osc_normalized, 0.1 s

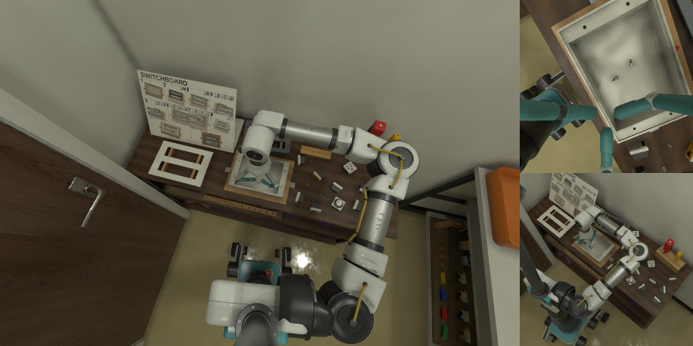R 450 32 119, -2 -1 -100, 42 -91 0, 21, tips 0 -17 167, 14 8 167, -15 9 168. Base. Camera 164 1 953, 36 3 -93, 9 -100 0

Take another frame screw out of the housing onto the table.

[0.090, 0.012, -0.111, 0.000, 0.004, 0.221, 0.76, 0.000, 0.000, 0.000, 0.000, 0.000, 0.000, 0.000, 0.000, 0.000, 0.000, 0.000, 0.000]
